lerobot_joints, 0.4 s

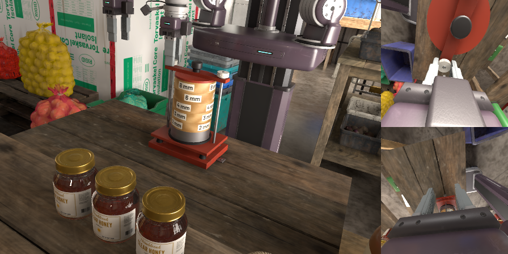R joints 39 10 21 116 0 33 -129, 304 -388 1057, -1 0 -100, -100 0 1, 50. L joints -51 27 27 82 0 45 149, 337 -148 1030, 0 0 -100, 99 14 0, 30. Torso joints 790. Base. Camera 1095 343 1241, -80 -43 -42, -51 86 9
{"right_j1.pos": 39.1, "right_j2.pos": 9.5, "right_j3.pos": 20.9, "right_j4.pos": 116.5, "right_j5.pos": -0.2, "right_j6.pos": 33.3, "right_j7.pos": -128.8, "right_grip.pos": 53, "left_j1.pos": -50.6, "left_j2.pos": 26.5, "left_j3.pos": 26.6, "left_j4.pos": 82.2, "left_j5.pos": -0.1, "left_j6.pos": 44.6, "left_j7.pos": 148.5, "left_grip.pos": 32, "t1.pos": 790.0, "forward.pos": 0.0, "left.pos": 0.0, "turn_left.pos": 0.0}

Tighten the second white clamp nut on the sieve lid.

{"right_j1.pos": 39.2, "right_j2.pos": 9.4, "right_j3.pos": 20.9, "right_j4.pos": 116.6, "right_j5.pos": -0.2, "right_j6.pos": 33.2, "right_j7.pos": -128.9, "right_grip.pos": 53, "left_j1.pos": -50.7, "left_j2.pos": 26.4, "left_j3.pos": 26.7, "left_j4.pos": 82.4, "left_j5.pos": -0.2, "left_j6.pos": 44.5, "left_j7.pos": 94.1, "left_grip.pos": 1, "t1.pos": 790.0, "forward.pos": 0.1, "left.pos": 0.0, "turn_left.pos": 0.0}
